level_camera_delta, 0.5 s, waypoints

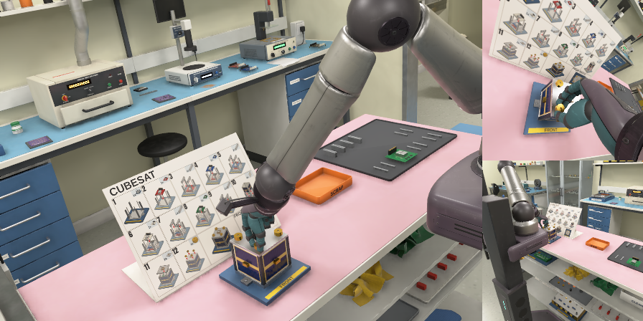R -45 596 860, 0 100 0, -37 0 93, 11, tips 16 32 124, 24 58 125, 6 59 125, -10 40 60, -21 40 54. Base. Camera 1585, -6 41 91, 99 14 0

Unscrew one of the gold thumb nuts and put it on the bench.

R502499500500363499489t500524491i499492497m500490495r500502497l500502497 B500500500
